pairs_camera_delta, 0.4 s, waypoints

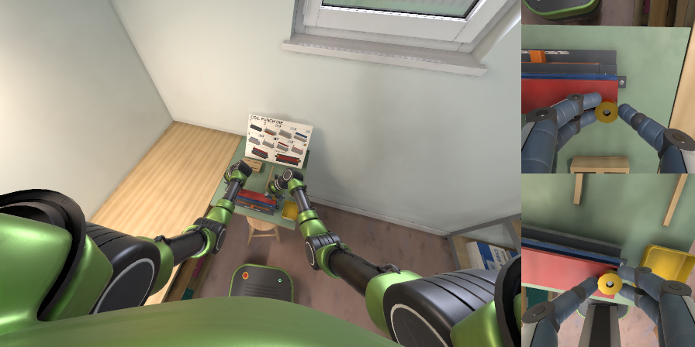R 79 140 993, 0 54 84, 100 -2 1, 21, tips 0 -19 145, 12 19 147, -12 18 146. L -151 84 1029, 0 54 84, -93 -30 20, 20, tips 0 20 144, 12 -16 145, -12 -19 146. Base. Head 7 57. Camera 1016, 0 -54 -84

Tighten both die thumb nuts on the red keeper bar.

R: position x=+0 y=+0 z=-2 rotation rx=-0.5 ry=-32.6 rz=-50.6 grip=+13 thumb thumb_x=+0 thumb_y=-7 thumb_z=+0 index index_x=+0 index_y=+5 index_z=+0 middle middle_x=+0 middle_y=+6 middle_z=+0 | L: position x=+1 y=+0 z=-1 rotation rx=-0.1 ry=-32.4 rz=-50.1 grip=+5 thumb thumb_x=+0 thumb_y=+1 thumb_z=-1 index index_x=+0 index_y=-4 index_z=+0 middle middle_x=+0 middle_y=-1 middle_z=+0 | base forward=+0 left=+0 turn_left=+0.0
